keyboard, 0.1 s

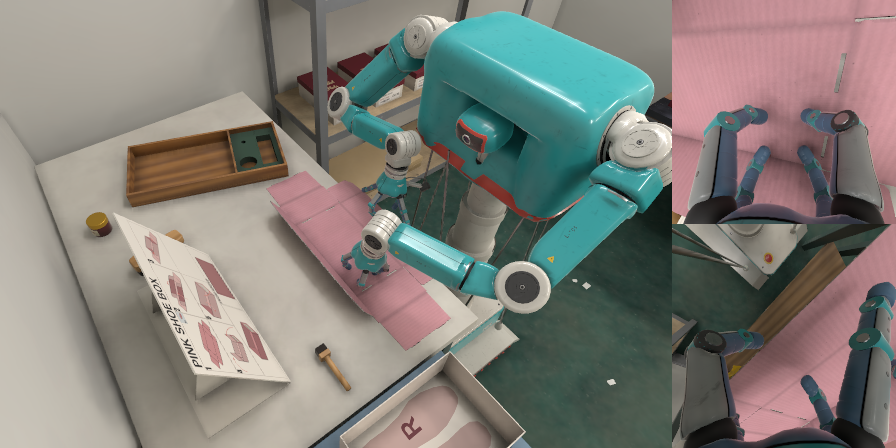R 135 900 834, -15 98 -16, -80 -21 -56, 59, tips 0 -36 117, 96 0 109, 0 36 117, -96 0 109. L 64 907 640, -15 96 22, 97 18 -14, 52, tips 0 33 123, 32 0 123, 0 -32 123, -31 0 123. Base. Camera 927, 0 75 66, 100 0 0

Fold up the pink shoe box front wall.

R> d2 f8 s1 k1 j2 x1 L> f2 z3
